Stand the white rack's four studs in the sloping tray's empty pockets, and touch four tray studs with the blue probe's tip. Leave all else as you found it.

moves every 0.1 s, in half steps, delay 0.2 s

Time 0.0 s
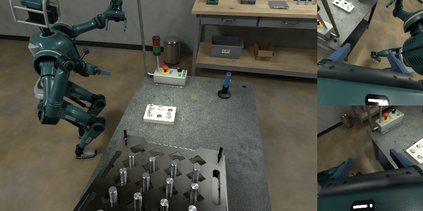C543 R415646481546560565582498443110e353675423 L421633582495561421401488497110e374645659

hold
R500496500 L500496500
R500488500e500488500 L500488500e500488500
R500476500e500476500 L500476500e500476500
R500466500e500466500 L500466500e500464500
R500456500e501456497 L500456500e502458499
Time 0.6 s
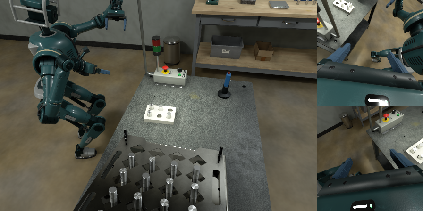C543 R415644481546560565582498443110e353674423 L421631582495561421401488497110e374644659

R500450500e503452497 L500450500e502454499
R500456500e502456499 L500456500e502458499
R500460500e500460500 L500460500e500460500
R500460500e500460500 L500460500e500460500
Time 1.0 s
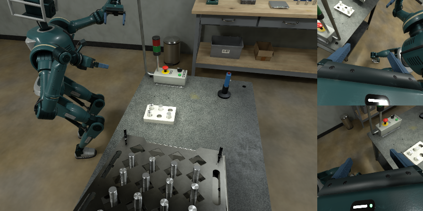C543 R415634481547561565582498443110e354662423 L421620582495561421401488497110e374633659

R500462500e500462500 L500460500e500460500
R500464500e498464501 L500464500e500464500
R500460500e500460500 L500462500e500462500
R500460500e500460500 L500460500e500460500
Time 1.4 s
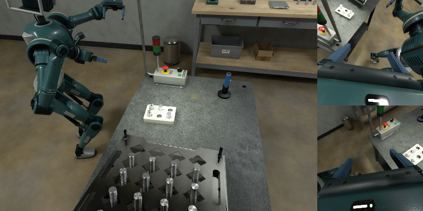C543 R415626481546561565582498443110e354656423 L421613582495561421401488497110e374627659

R500460500e500460500 L500458500e500458500
R500462500e498462501 L500462500e500460500
R500458500e500458500 L500458500e500458500
R500458500e500458500 L500458500e500458500
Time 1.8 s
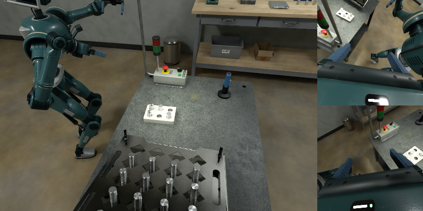C543 R415618481546561565582498443110e354648423 L421604582495561421401488497110e374618658

R500458500e500458500 L500458500e500458500
R500460500e500460500 L500460500e500460500
R500462500e500462500 L500462500e500462500
R500462500e500464500 L500464500e500462500
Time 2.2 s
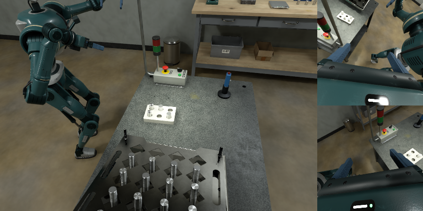C543 R415609481546561565582498443110e354639423 L421596582495561421401488497110e374610658

R500466500e499466503 L500466500e498464501
R500474500e496474506 L500474500e497468503
R500486500e495484504 L500486500
L500496500
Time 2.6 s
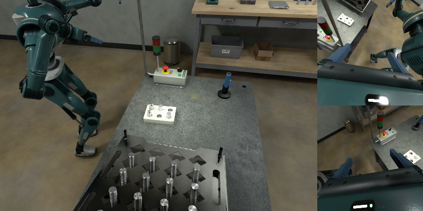C543 R415601481546560565582498443110e354630423 L421588582495561421401488497110e374600659

hold
hold
hold
hold
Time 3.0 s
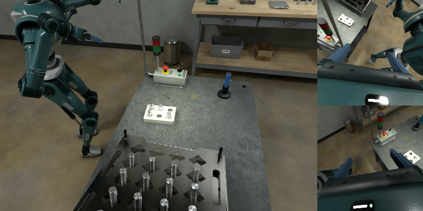C543 R415600481546561565582498443110e353629423 L421587582495561421401488497110e374599659

B503499503
B510495510
B521489522
B533484533
B543479543
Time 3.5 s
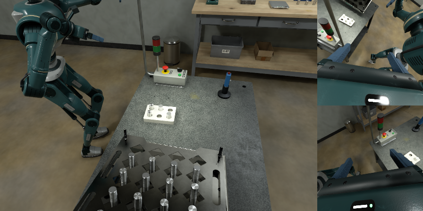C543 R419600482545560565583498444110e356629423 L422587584497561421401488495110e374599659

B551476551
B557474556
B560473559
B560473560
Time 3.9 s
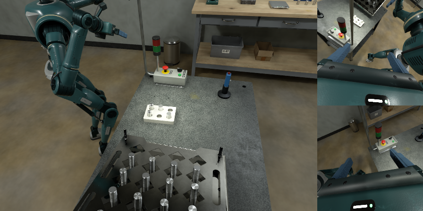C543 R447600491536560571590498456110e389629425 L437587592507561421402488482110e378599661

B558474559
B554476554
B547478547
B538482539
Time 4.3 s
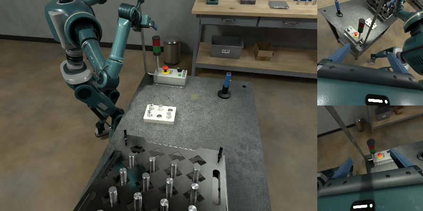C543 R482600510523561576596498472110e436629434 L455587607521561424407488465110e385599665

B528486529
B517492518
hold
hold
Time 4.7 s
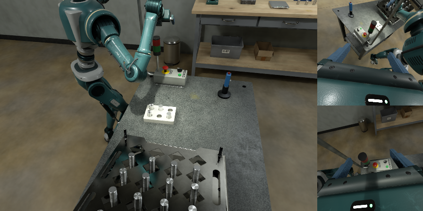C543 R501600524515561578598498483110e467629445 L464587618529561426411488456110e389599668

hold
hold
hold
hold
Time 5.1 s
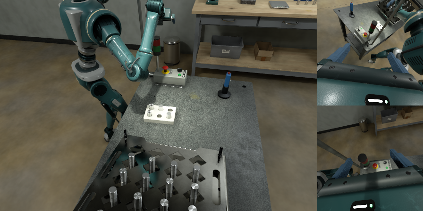C543 R501600524515560578599498483110e470629446 L463587618529561426411488455110e389599668

hold
R497510493498504501460
R494522481496508502460
R489540465495514504460
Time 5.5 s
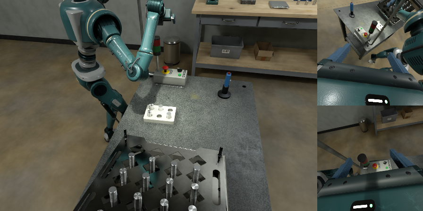C543 R502600524515561578598498483110e470629446 L464587618529561426411488455110e389599668

R485558450493518505460
R482574438492522508460e422562497
R479580431491526508462e392546477
R477582427488528507500e373528470
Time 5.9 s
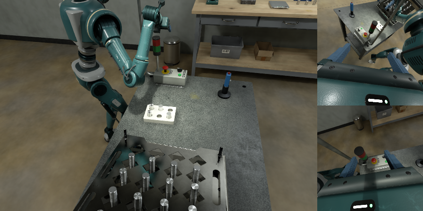C543 R499610516522564574596500472075e464638448 L464587619529561426411488455110e389599668

R478582429488528507500e364516474
R478582429488528507500e359504481
R477580427490528507500e370510502
R477580427491526508500
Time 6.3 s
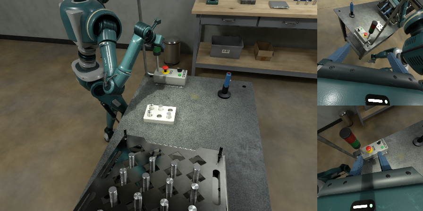C543 R495627501532570564588502453042e438646443 L464587618529561426411488455110e389599668

R477582427491526508500
R477584427489528509500
R475582428488528507500
R475582428488528507500
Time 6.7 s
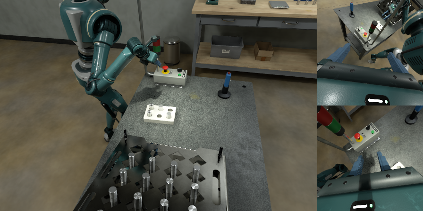C543 R490645486540576552577503436042e413650447 L464587619529561426411488455110e389599668

R475582428491528508500
R475580428491526508500
R473578429490522507500e458512549
R474572431492518506500e470512546
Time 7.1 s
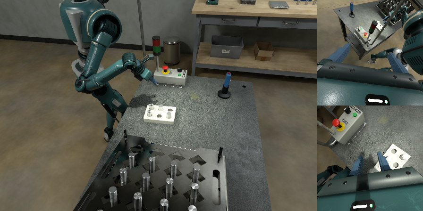C543 R485662470544582537562502422042e396653457 L464587619529561426411488455110e389599668

R478562440495512504500e477506532
R483542457496506502500e485500515
R489524474498504501500
R494510487
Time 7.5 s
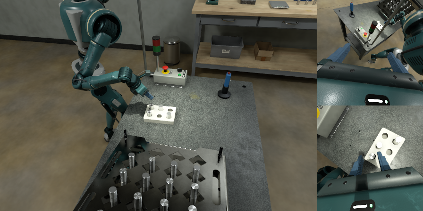C543 R480676457545585529553500415042e389654466 L464587618529561426411488455110e389599668

R499504494
R501502497
hold
hold
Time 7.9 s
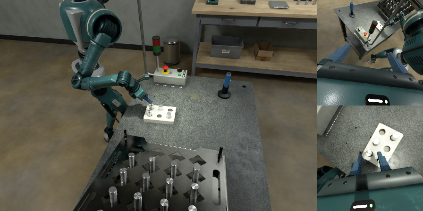C543 R479678454545585528552500415042e388654467 L464587619529561426411488455110e389599668

R506508508
R514518516
R522534525
R526548530
R519558522
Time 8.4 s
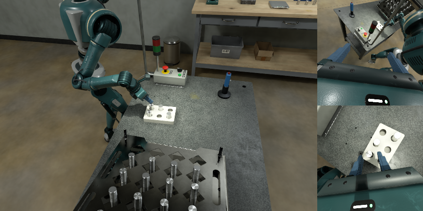C543 R481681457545585528552500415042e389656469 L464587619529561426411488455110e389599668

R506562508
R498552501e501512523
R500534500
R500516500
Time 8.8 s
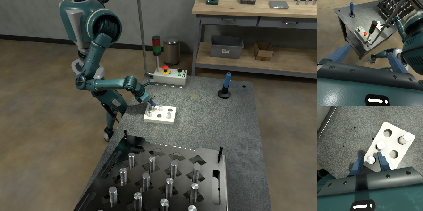C543 R484693460545585528552500415042e390659473 L464587619529561426411488455110e389599668

hold
hold
R500500500500498500460
R500500500500498500460
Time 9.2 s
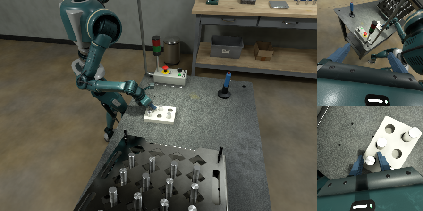C543 R484696460545585528552500415042e391660474 L464587619529561426411488455110e389599668

R500500500500500500463
hold
hold
hold
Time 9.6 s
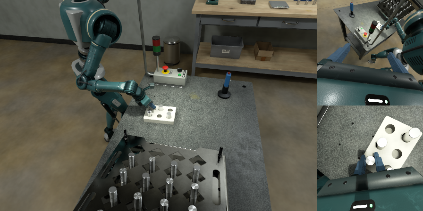C543 R484696460545585528553500415025e391660474 L464587619529561426411488455110e389599668

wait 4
R500488500
R500472500
R500448500
R500426496
R499412483497506499500e507486466
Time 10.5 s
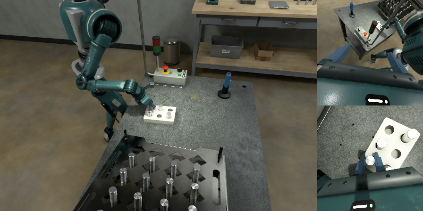C543 R484694460545585528552500415024e390659473 L464587618529561426411488455110e389599668

R497412464497514499500e508484468
R492432438495522498500e503484472
R490454417490528498500
R488470407490534498500
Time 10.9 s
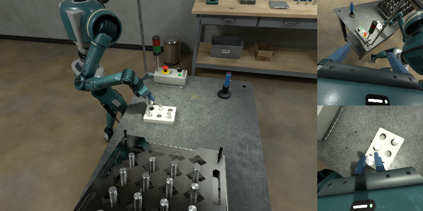C543 R483677456547585524548498412024e391656467 L464587619529561426411488455110e389599668

R488476403488534499500
R487480401488534499500
R485480402488536499500
R485480402488536497500
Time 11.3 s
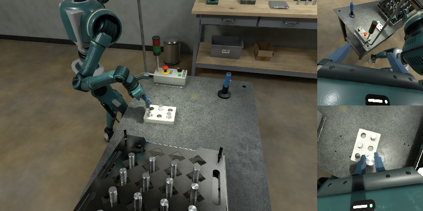C543 R481669435552586505525491404024e391652461 L464587619529561426411488455110e389599668

R485480402488534497500e510496487
R485480402488534499500e514496483
R484480402488536499500
R483480401488534499500
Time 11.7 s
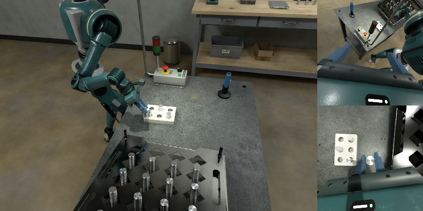C543 R478665417552584487502484401024e392651459 L464587619529561426411488455110e389599668

R480482400490532498500
R481488406493524499500
R481496417494514501500
R485500441496506500500
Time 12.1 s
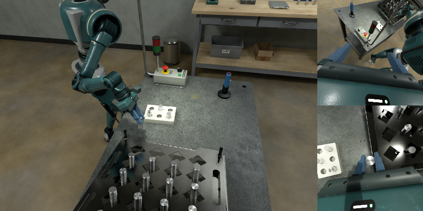C543 R474661396548582469478477405024e395648454 L464587619529561426411488455110e389599668

R491502465
R495502485
R499500492e508502499
hold
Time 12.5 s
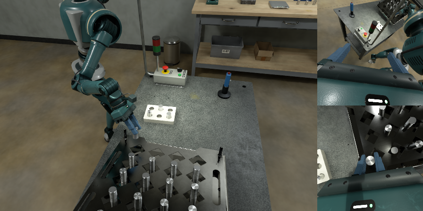C543 R471661382546581464472475407024e396646450 L464587618529561426411488455110e389599668

hold
hold
hold
R505508496
R508520488501502502500
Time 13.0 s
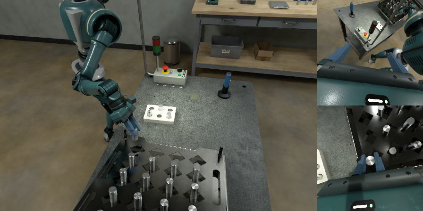C543 R471661381546581464472474408024e397646450 L464587618529561426411488455110e389599668

R513538479
R514552477499500503500
R509554481
R502548490
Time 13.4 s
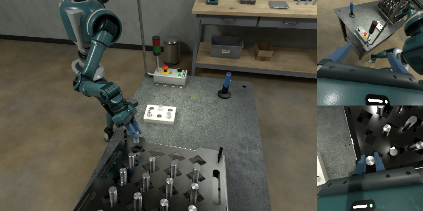C543 R473665379545582464471475408024e399646449 L464587619529561426411488455110e389599668

R498534496
R498524501500500500518
hold
hold
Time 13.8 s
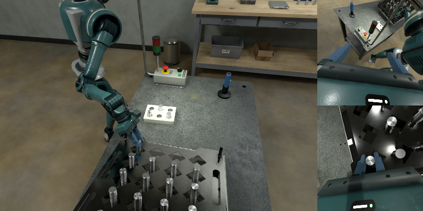C543 R474675376544582463472474408024e401648451 L464587619529561426411488455110e389599668

R500500500
hold
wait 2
R502488504
R501472508e501500497
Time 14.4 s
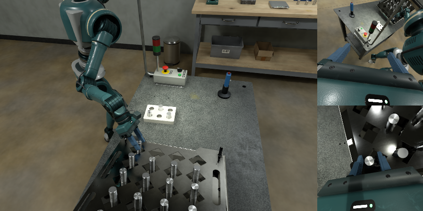C543 R474676376544582463472474408042e401649451 L464587619529561426411488455110e389599668

R504452518
R507442530502496499500
R506456550506486499500
R506482569508478499500
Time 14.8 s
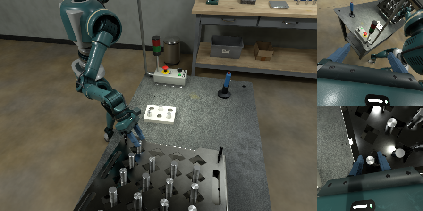C543 R474671378544582463472474408042e401649451 L464587619529561426411488455110e389599668

R505508587511472500500
R508520597514468498500e479516531
R505524602515464500500e481518532
R504526603515464500500e481518532
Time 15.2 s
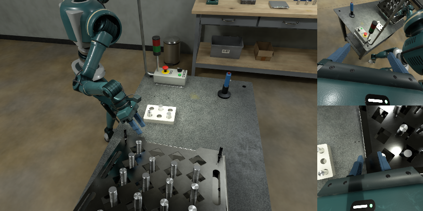C543 R475666392549583474485479403042e396648453 L464587618529561426411488455110e389599668

R504526603515464500500e483516531
R504524605516464497500
R505526607516464497500
R503530606515466500500
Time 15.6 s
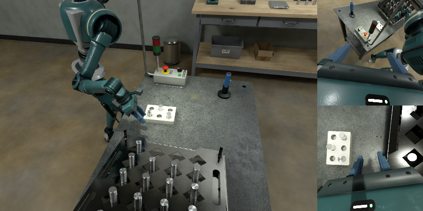C543 R476671416554584499513490401042e391652461 L464587619529561426411488455110e389599668

R503536597511474500500
R502540584508482499500
R501532558504490500500
R501522532
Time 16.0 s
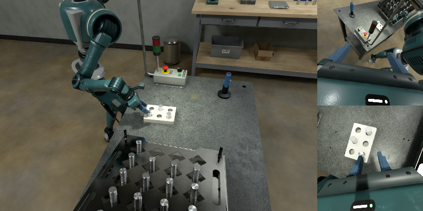C543 R477677435553583516532498405042e389654466 L464587618529561426411488455110e389599668

R500512515502498499500e502510514
hold
R499502503
hold
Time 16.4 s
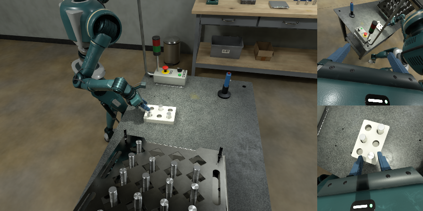C543 R477682444552583520537500407042e388657472 L464587619529561426411488455110e389599668

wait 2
R507504501
R513512505
R519526509
R520538511499500503500
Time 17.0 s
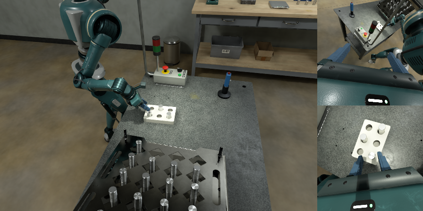C543 R478683444552583521537500407042e388657472 L464587619529561426411488455110e389599668

R514548507
R503548503
R500538500
R499524498
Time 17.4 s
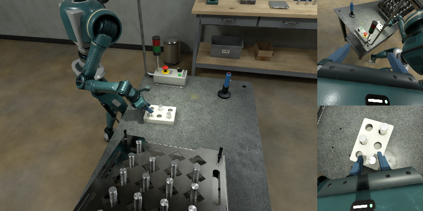C543 R481691446551583521537500407042e391660474 L464587619529561426411488455110e389599668

R499512498
hold
hold
R500500500500500500460
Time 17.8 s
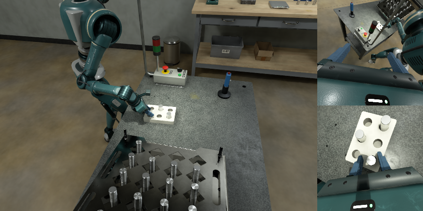C543 R481696446551583520537500407042e391660475 L464587618529561426411488455110e389599668

R500500500500500500460
R500500500500500500461
hold
hold
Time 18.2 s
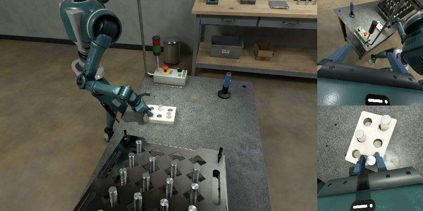C543 R481696446551583520537500407025e391660475 L464587619529561426411488455110e389599668

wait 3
R500488500
R500472500e501500497
R500448500
R501428497
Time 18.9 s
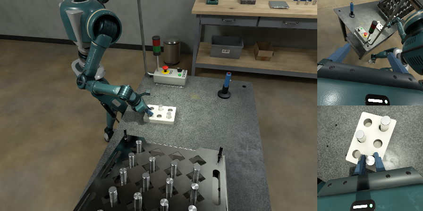C543 R481693446551583520537500407024e391660475 L464587618529561426411488455110e389599668

R504414483497504499500
R508416464497510497500
R516434436493516499500e525484452
R521454412489520500500e534486452
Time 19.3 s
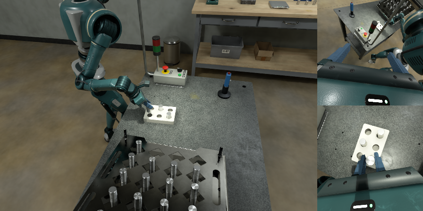C543 R482677442553583517534498406024e391657467 L464587619529561426411488455110e389599668

R523472398487524499500
R523480394487526499500
R524482391487528499500
R524482391485528500500
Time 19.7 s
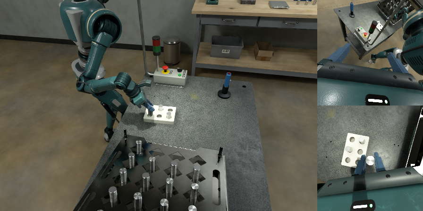C543 R486670425554584504520492402024e397654460 L464587618529561426411488455110e389599668

R523484392485528500500e539486465
R521484393484526498500
R518484392487526499500
R514486393487524499500
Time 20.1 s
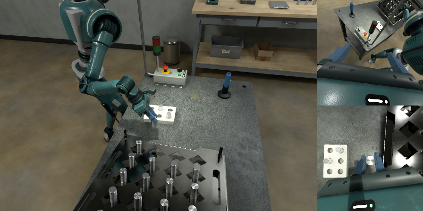C543 R491667402553584485501482402024e404650451 L464587619529561426411488455110e389599668

R506492399491518500500
R496498412493510499500
R493502440496506500500e520488485
R493502464
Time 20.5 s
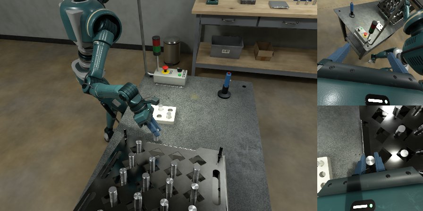C543 R493664381550582472487476404024e412645444 L464587619529561426411488455110e389599668

R495502483
R497502493
hold
hold
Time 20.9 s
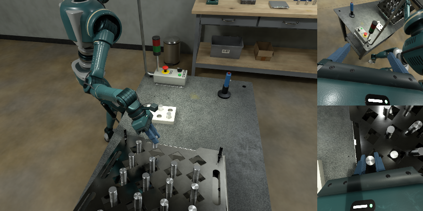C543 R492665374550581470485474405024e415643441 L464587619529561426411488455110e389599668

R500500500
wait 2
R505506496
R510514493
R511528491
R510538489498500501500
